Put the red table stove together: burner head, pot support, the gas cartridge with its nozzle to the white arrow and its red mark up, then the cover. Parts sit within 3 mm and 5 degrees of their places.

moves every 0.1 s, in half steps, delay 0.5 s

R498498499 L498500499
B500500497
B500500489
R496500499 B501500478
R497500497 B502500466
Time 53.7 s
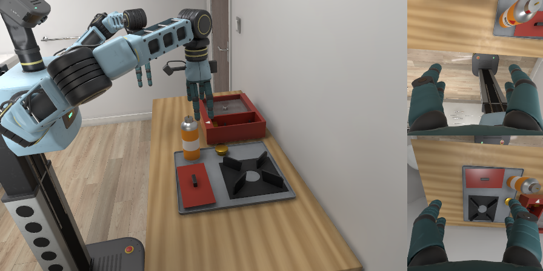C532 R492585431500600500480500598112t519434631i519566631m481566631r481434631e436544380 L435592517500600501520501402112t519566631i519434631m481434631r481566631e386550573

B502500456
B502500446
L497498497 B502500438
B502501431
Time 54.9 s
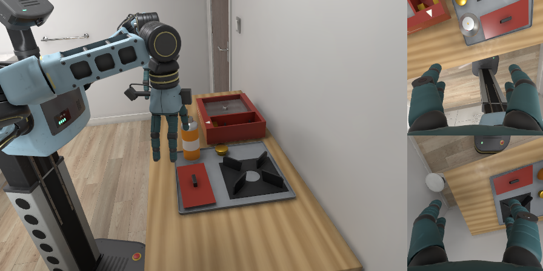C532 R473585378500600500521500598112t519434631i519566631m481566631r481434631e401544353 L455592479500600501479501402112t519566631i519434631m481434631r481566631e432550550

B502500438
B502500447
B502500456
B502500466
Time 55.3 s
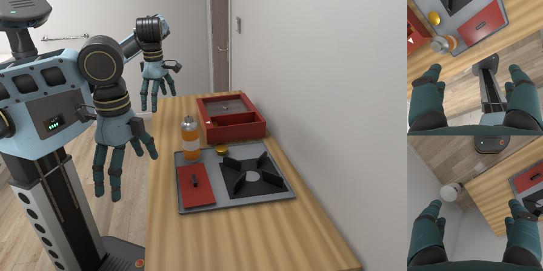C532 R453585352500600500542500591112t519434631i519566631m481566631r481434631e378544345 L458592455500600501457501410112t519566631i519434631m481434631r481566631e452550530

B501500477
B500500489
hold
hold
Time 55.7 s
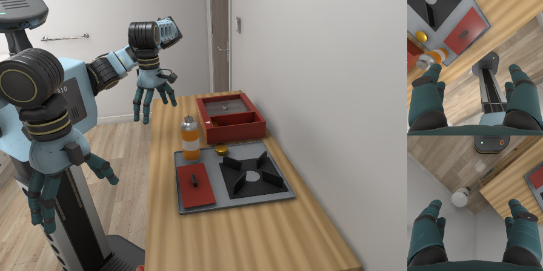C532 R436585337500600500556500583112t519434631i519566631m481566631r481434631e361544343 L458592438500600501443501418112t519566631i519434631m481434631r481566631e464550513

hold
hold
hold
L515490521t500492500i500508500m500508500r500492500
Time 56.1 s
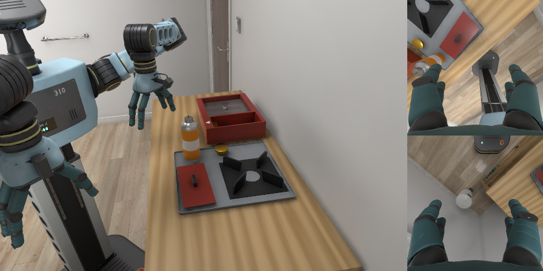C532 R431585334500600500560500580112t519434631i519566631m481566631r481434631e356544342 L457592434500600501440501420112t519566631i519434631m481434631r481566631e467550508

L535482544500498500500t500488500i500512500m500512500r500488500
L565486577t500488500i500512500m500512500r500488500
L587502601500496500500t500489500i500511500m500511500r500489500
L601524617500496500500t500489500i500511500m500511500r500489500
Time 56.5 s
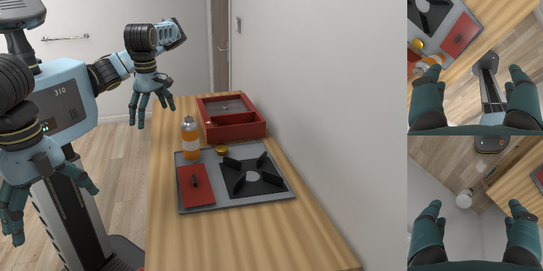C532 R431585334500600500560500580112t519434631i519566631m481566631r481434631e356544342 L457592434500600500440501420112t519566631i519434631m481434631r481566631e466550508

L604542620t500489500i500511500m500511500r500489500
L601558617501496498500t500491500i500511500m500511500r500489500
L596572612t500493500i500512500m500512500r500488500
L590588606503496497500t500497500i500503500m500503500r500497500
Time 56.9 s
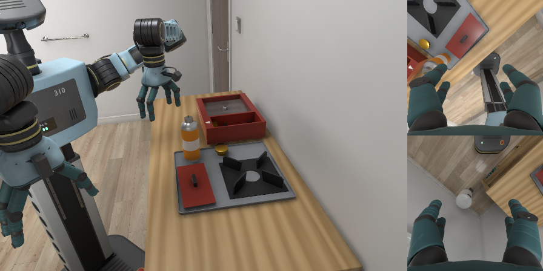C532 R431585334500600500560500580112t519434631i519566631m481566631r481434631e356544342 L469591446500600500441500419087t519551631i519448631m481448631r481552631e465555518

L585600600502496499500t500491499i500512499m500512499r500488499
L577614591t500500499i500499500m500499500r500501500
L571622583t500501500
L562634572501498496500i500495500m500495500r500505500
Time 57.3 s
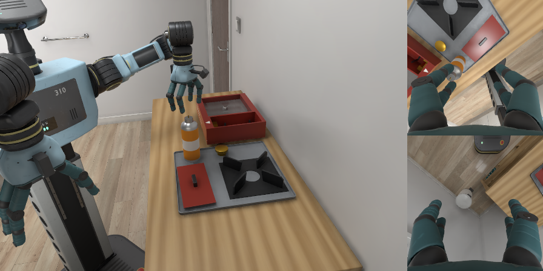C532 R431585334500600500560500580112t519434631i519566631m481566631r481434631e356544342 L484599464499600499443499418066t519541631i519459631m481459631r481541631e460568533

L556640566
L546644555t500501500
L538642547
L525622535
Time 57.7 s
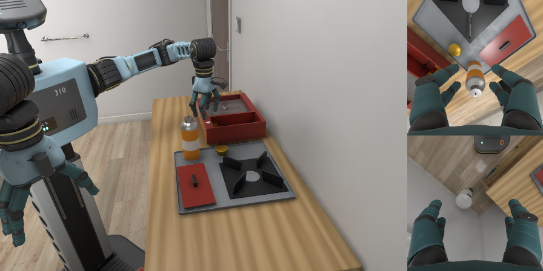C532 R431585334500600500560500580112t519434631i519566631m481566631r481434631e356544342 L498617479499600499444499417059t519538631i519463631m481463631r481537631e455576541

L516594523
L507554512
L500524506501500498500
hold
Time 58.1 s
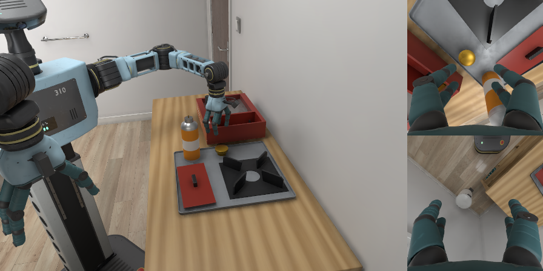C532 R431585334500600500560500580112t519434631i519566631m481566631r481434631e356544342 L508644490499600500445499417064t519540631i519460631m481460631r481540631e453580543

L498500499
hold
hold
L496520499
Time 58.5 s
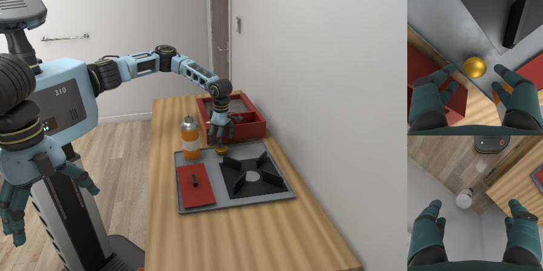C532 R431585334500600500560500580112t519434631i519566631m481566631r481434631e356544342 L510654492500600500445500417064t519540631i519460631m481460631r481540631e454580542

L496540499
L496552499
L496550499
L498532499
L498516499
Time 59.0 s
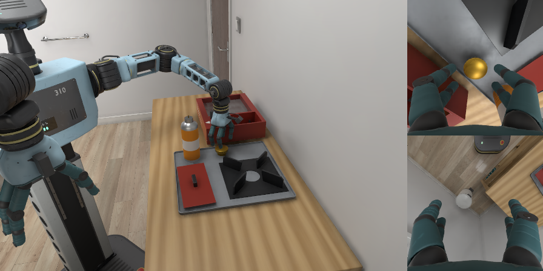C532 R431585334500600500560500580112t519434631i519566631m481566631r481434631e356544342 L510655492500600500445500417064t519540631i519460631m481460631r481540631e454580542

hold
Lt500494500i500506500m500506500r500494500
Lt500488500i500512500m500512500r500488500
Lt500488500i500512500m500512500r500488500
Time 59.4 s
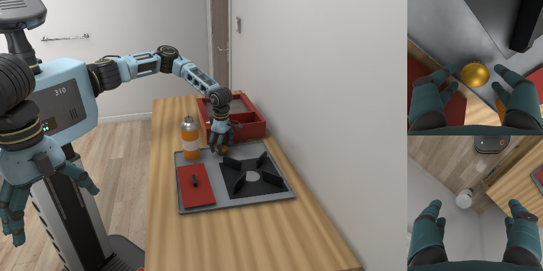C532 R431585334500600500560500580112t519434631i519566631m481566631r481434631e356544342 L510663492500600500445500417064t519540631i519460631m481460631r481540631e456581540

Lt500488500i500512500m500512500r500488500
Lt500497499i500505499m500505499r500495499
Lt500489497i500518495m500519495r500481495
Lt500481493i500531488m500533487r500468487
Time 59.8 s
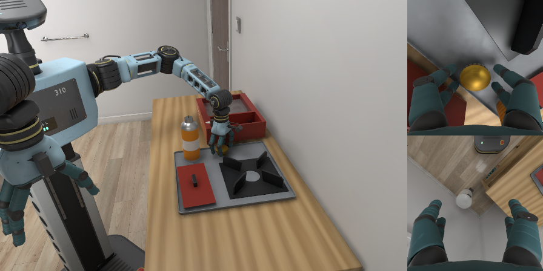C532 R431585334500600500560500580112t519434631i519566631m481566631r481434631e356544342 L510664492500600500445500417055t519535631i519464631m481464631r481536631e456581540

Lt500479492i500533486m500535485r500465485
Lt500481494i500530488m500532487r500468487
Lt499482494i500529488r500469488
hold
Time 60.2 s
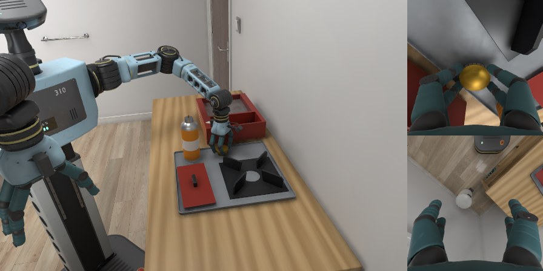C532 R431585334500600500560500580112t519434631i519566631m481566631r481434631e356544342 L510664492500600500445500417038t519527631i519473631m481471631r481529631e456581540

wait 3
L494496498
L494494498
hold
hold
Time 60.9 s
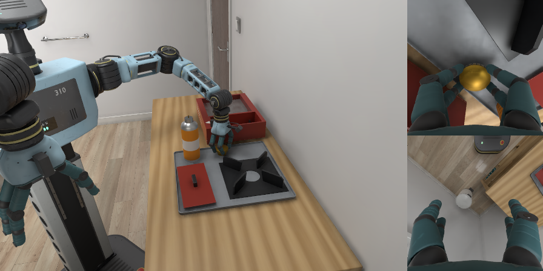C532 R431585334500600500560500580112t519434631i519566631m481566631r481434631e356544342 L510664492500600500445500417035t519525630i519474631m481472631r481528631e456581540

hold
L498470501
L498436501500498500500
L499394510500494500500
L500366523500486500500t500481494i500531487m500534486r500467487
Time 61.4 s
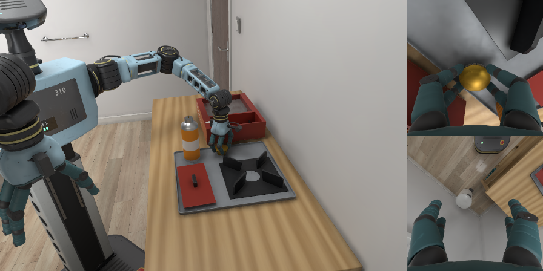C532 R431585334500600500560500580112t519434631i519566631m481566631r481434631e356544342 L510664492500600500445500417035t519525630i519474631m481472631r481528631e456581540

L502356549500474500500t500478492i500535483m500538482r500463483
L504360572500462500500t500476490i500539480m500541479r500459480
L509378598500448500500t499474490i500540479m500543478r500458478
L511398620502438501500
L513422639502430501500t499475490e467514520
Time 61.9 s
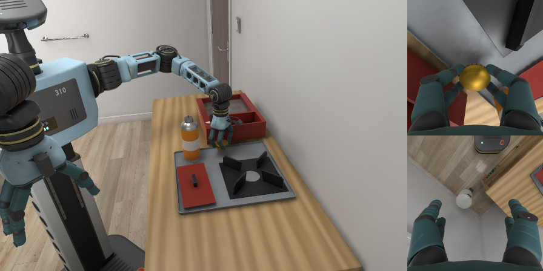C532 R431585334500600500560500580112t519434631i519566631m481566631r481434631e356544342 L510652493500600500446500416035t519525630i519474631m481472631r481528631e452580543

L514444650502424499500
L515470656501422498500
L515490661502424499500
L515512661502428499500
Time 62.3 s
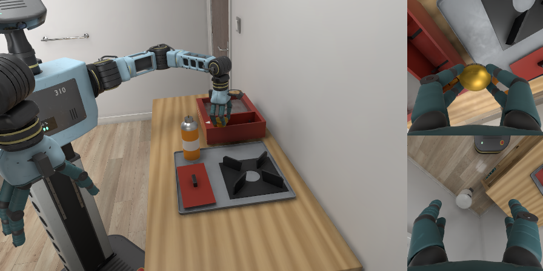C532 R431585334500600500560500580112t519434631i519566631m481566631r481434631e356544342 L511630506501600499467499406034t519525630i519474630m481473631r481527631e446581548

L515532656502434499500
L515554648502442499500
Re504500499 L513568635502452499500e513504491
L509570605502468499500
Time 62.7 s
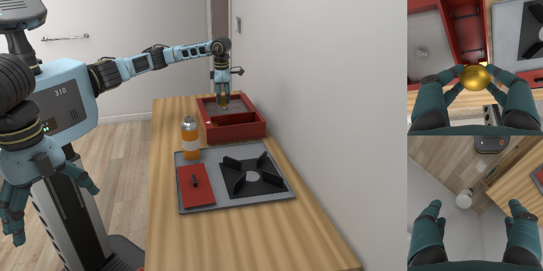C532 R431585334500600500560500580112t519434631i519566631m481566631r481434631e356544342 L515621534502600499516499401034t519525630i519474630m481473631r481527631e441583552

L504560572503482497500
L501538540
hold
hold
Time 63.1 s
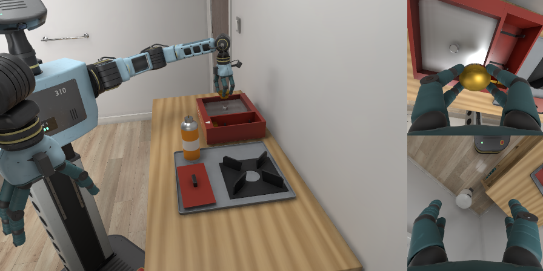C532 R431585334500600500560500580112t519434631i519566631m481566631r481434631e356544342 L517628557501600500546499411034t519525630i519474630m481473631r481527631e441582551

hold
hold
L498510499499500504500
L498522499497500510500
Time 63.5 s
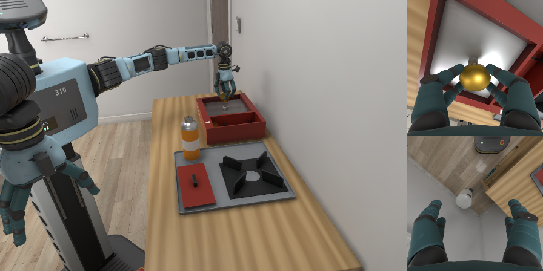C532 R431585334500600500560500580112t519434631i519566631m481566631r481434631e356544342 L519637569502600500556499417034t519525630i519474630m481473631r481527631e443583550

L498532499
L498536501
L496534501
L496532499
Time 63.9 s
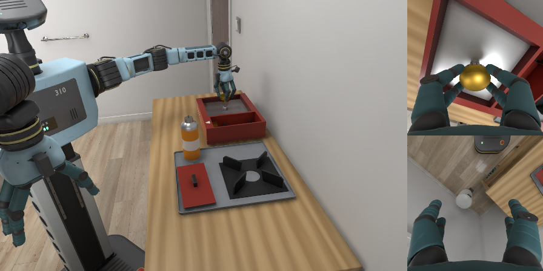C532 R431585334500600500560500580112t519434631i519566631m481566631r481434631e356544342 L519638569502600501556500417034t519525630i519474630m481473631r481527631e443583550

L496528499i501540479m501542477r501458478
L496526501t499481493i501532486m501534485r501466485
L498518501t500493498i500511497m500512497r500488497
Lt500501500i500499500m500499500r500501500
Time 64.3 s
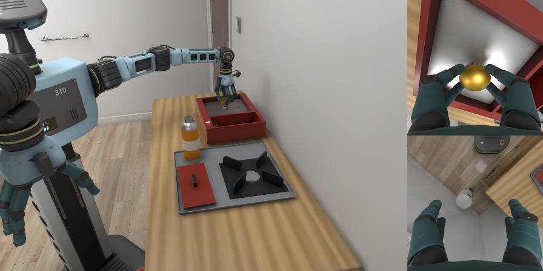C532 R431585334500600500560500580112t519434631i519566631m481566631r481434631e356544342 L519644569498600500556501417034t519525630i519474630m481473631r481527631e446582548

L496500499t500503500i500497500m500497500r500503500
Lt500505500i500496500m500495500r500505500
Lt499509501i500491500m500493500r500508500
Lt499509501i500491500m500493500r500508500
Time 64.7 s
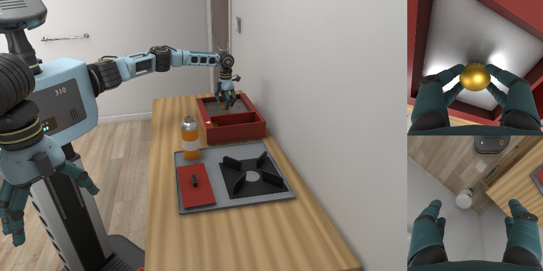C532 R431585334500600500560500580112t519434631i519566631m481566631r481434631e356544342 L519649569498600500556501417035t519525630i519474630m481472631r481528631e447582547

Lt499506501i500494500m500496500r500504500
L496496499i500498500m500499500
hold
Lt500499500
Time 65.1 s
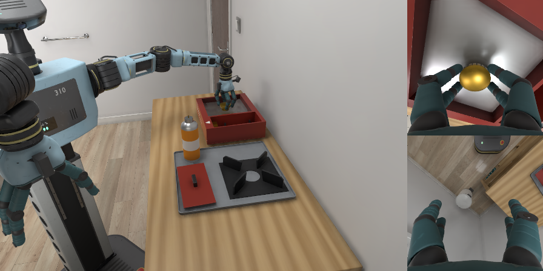C532 R431585334500600500560500580112t519434631i519566631m481566631r481434631e356544342 L519650569498600500556501417045t519531630i519469631m481467631r481533631e447582547

hold
hold
L496472499
L496446491t500494500i500506500m500506500r500494500
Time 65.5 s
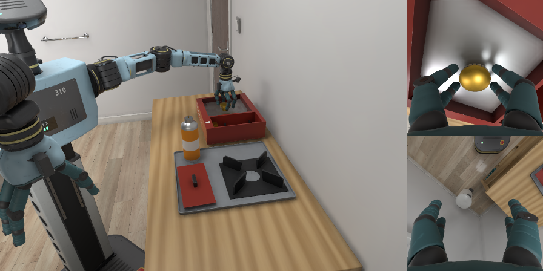C532 R431585334500600500560500580112t519434631i519566631m481566631r481434631e356544342 L519650569498600500556501417056t518536631i519464631m481464631r481537631e447582547

L499432460500496500500t500488500i500512500m500512500r500488500
L500438421500492500500t500488500m500512500r500488500
L503454384500490500500t500496500i500504500m500504500r500495500
L503472361500488500500t500492498i500512497m500513497r500488497
L503486349500486500500t500497500i500504500m500504500r500496500
L504492345498486499500t500499500i500502500m500502500r500498500
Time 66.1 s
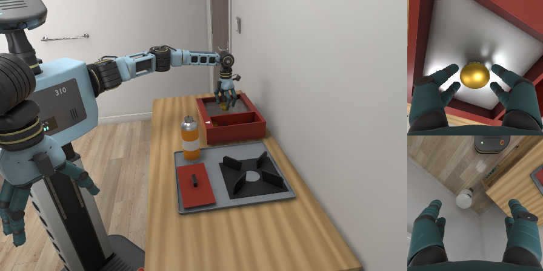C532 R431585334500600500560500580112t519434631i519566631m481566631r481434631e356544342 L519643567498600500556501417047t518531631i519468631m481468631r481533631e446582548

L504496345498486499500t500490498i500515496m500515496r500485496
L502500342498488499500t500501501i500499501m500500501r500501501
L502502342498488501500t500493498i500511497m500512497r500489497
L502504342498488501500t500505501i500493502m500493502r500507502
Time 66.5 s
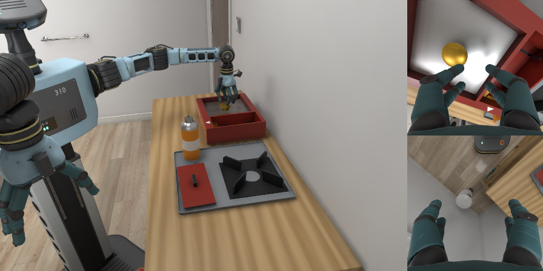C532 R431585334500600500560500580112t519434631i519566631m481566631r481434631e356544342 L520638549498600500561501420030t518523630i519477630m481477630r481523630e444582549

L504506345498486499500
Re502500501 L504510345498488499500i500493502m500492502r500507502e559480440
L503512347498488499500t500502501
L503512347498488499500
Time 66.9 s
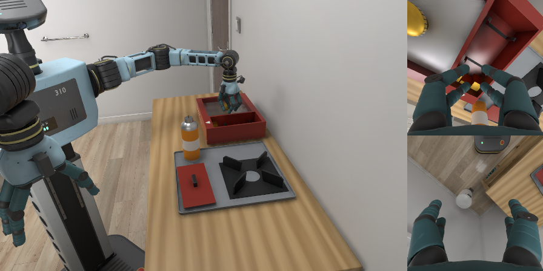C532 R431585334500600500560500580112t519434631i519566631m481566631r481434631e356544342 L521637523499600501567501425018t518518630i519484629m481485629r481516629e449580546

L503516347499488498500
L503520347498490499500
L503524349498490499500
L503528349498490499500
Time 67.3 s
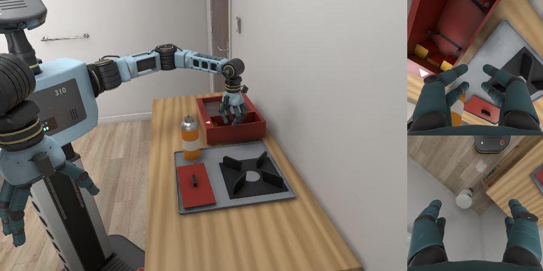C532 R431585334500600500560500580112t519434631i519566631m481566631r481434631e356544342 L522639497499600500572501431026t518521630i519479631m481480631r481521630e459577536

L503536355499492498500e538506378
L503540363499494498500e528510377
L501538390499496498500
L501532419
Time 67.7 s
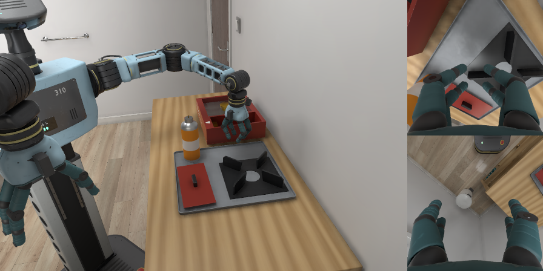C532 R431585334500600500560500580112t519434631i519566631m481566631r481434631e356544342 L524642471499600500576501435027t518522631i519478631m481479631r481522631e469575520

L499520454
hold
hold
hold
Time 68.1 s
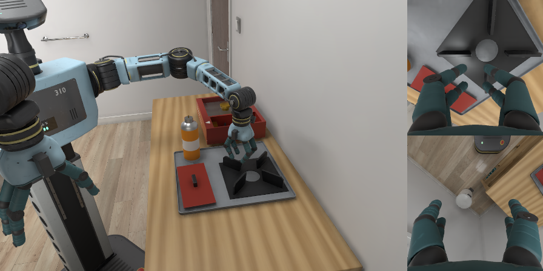C532 R431585334500600500560500580112t519434631i519566631m481566631r481434631e356544342 L525648447499600500579501439027t518522631i519478631m481479631r481522631e474577500

hold
hold
hold
hold
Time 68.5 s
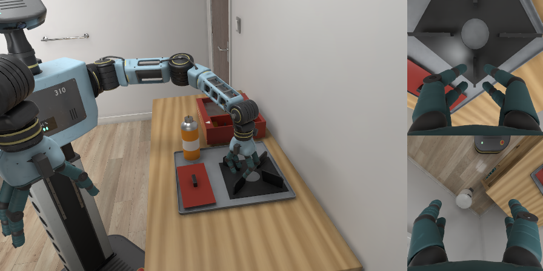C532 R431585334500600500560500580112t519434631i519566631m481566631r481434631e356544342 L525652438500600500580500440027t518522631i519478631m481479631r481522631e475578494

L499500504
hold
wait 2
L497522503
L497544503
